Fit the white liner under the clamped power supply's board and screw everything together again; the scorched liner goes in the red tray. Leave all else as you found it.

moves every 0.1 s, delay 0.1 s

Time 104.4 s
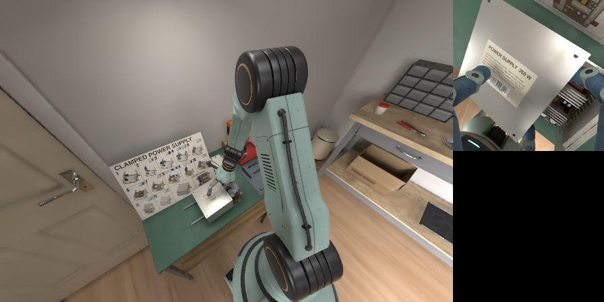C547 R488667340472594481578534553103t500441647i551530646m449530646e516529319

R483496489m499499500
R487498491
R491499494
R493499495
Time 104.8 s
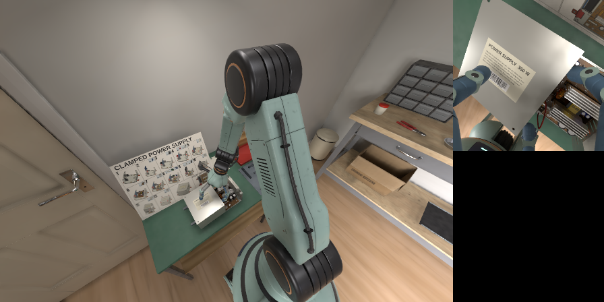C547 R480666335472594481578534552103t500441647i551530646m448530646e512528315

R495500496i500499501
R496501497i500498501
R497500499i500498501
hold
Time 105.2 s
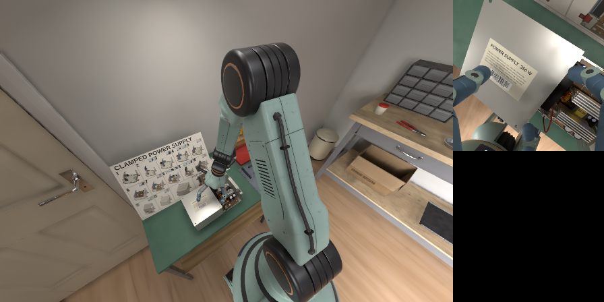C547 R478665334472594481578534553104t500441647i552531646m448530646e511527314

hold
R500501500
R500500500t500505499i496497500m506497500
R503496501t500511499i490494499m511494500
R505491504i490495500m511494501
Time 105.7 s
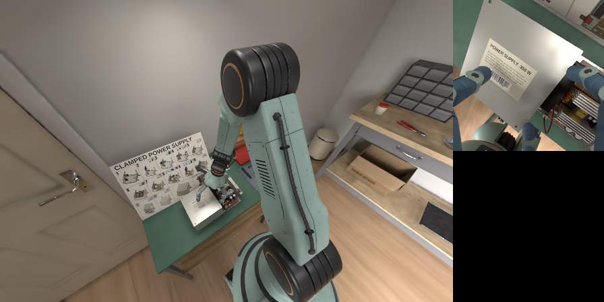C547 R478665334472594481578534553098t500444647i550529647m450529646e511527314

R505480508t500507500i490494500m511494500
R505472514501500499500t500504500i489494500m510494500
R508475532502501496500t500508500i490494500m510494500
R510484551503501494500t500511500i489494500m510494500
